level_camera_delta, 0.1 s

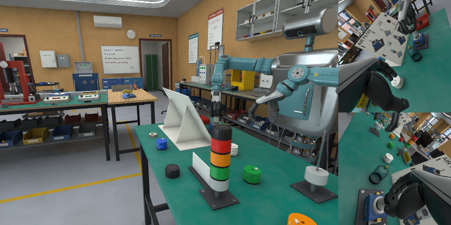R 282 280 1055, 0 100 1, -34 1 -94, 30, tips 15 24 124, 23 69 125, 7 69 125. L 409 234 759, 0 100 0, 89 0 -46, 60, tips 15 -9 124, 21 -84 125, 4 -84 125. Base. Camera 398, 0 25 97, 100 2 0

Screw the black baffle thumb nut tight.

R500501499500531499485t501513498i499494499m500495499 L500500500500500500501t500500500i500500500m500500500
